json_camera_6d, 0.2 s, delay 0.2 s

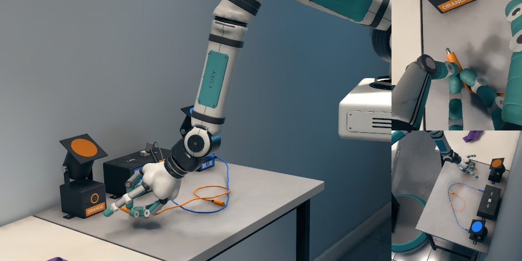R -152 188 1421, -67 65 37, 69 72 -3, 5, tips 0 -9 143, 89 -29 145, 8 9 144, -8 8 144, -94 -31 143. Base. Camera 1399, -3 -97 -23
{"arm": {"position": [-0.152, 0.188, 1.421], "rotation": [0.287, -0.230, 0.930, 0.689, 0.724, -0.034], "gripper": 0.005, "thumb": [0.000, -0.009, 0.143], "index": [0.089, -0.029, 0.145], "middle": [0.008, 0.009, 0.144], "ring": [-0.008, 0.008, 0.144], "little": [-0.094, -0.031, 0.143]}, "base": [0.000, 0.000, 0.000]}

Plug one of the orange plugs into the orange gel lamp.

{"arm": {"position": [-0.156, 0.185, 1.421], "rotation": [0.320, -0.227, 0.920, 0.672, 0.739, -0.052], "gripper": 0.002, "thumb": [0.000, -0.009, 0.142], "index": [0.089, -0.029, 0.145], "middle": [0.006, 0.008, 0.143], "ring": [-0.005, 0.007, 0.143], "little": [-0.089, -0.029, 0.145]}, "base": [0.000, 0.000, 0.000]}
